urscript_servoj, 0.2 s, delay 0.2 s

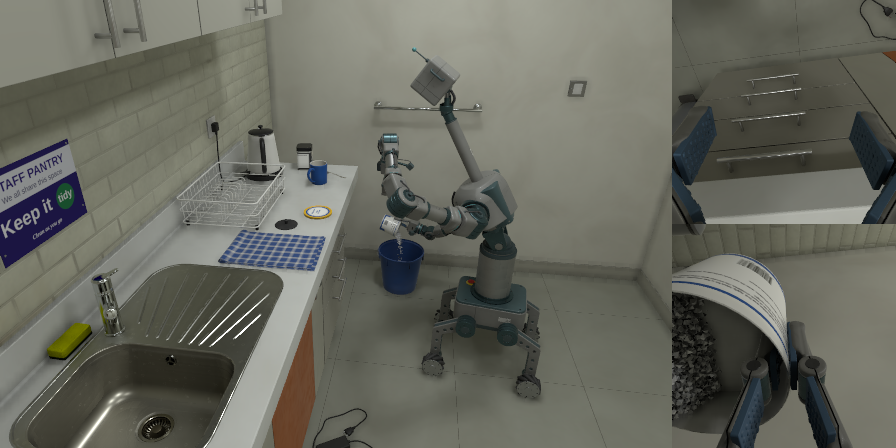R joints 20 35 -4 71 -153 -41 -80, 590 -494 464, 97 -3 24, -24 0 97, 4. L joints 147 39 -76 100 120 -115 71, 490 166 932, 0 0 -100, 0 100 0, 96. Torso joints 44. Base. Camera 41 2049 1753, 31 -84 -45, -94 -34 -1
servoj([0.3557, 0.6051, -0.0656, 1.2315, -2.6672, -0.7132, -1.3942]) # right
rq_move(243) # right
servoj([2.5657, 0.6747, -1.3333, 1.7463, 2.0869, -2.0081, 1.2369]) # left
rq_move(0) # left
set_torso([0.044])
set_base([0.000, 0.000, 0.0000])

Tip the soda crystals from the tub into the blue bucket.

servoj([0.4430, 0.5960, -0.2017, 1.0217, -2.5701, -1.1395, -1.4264]) # right
rq_move(255) # right
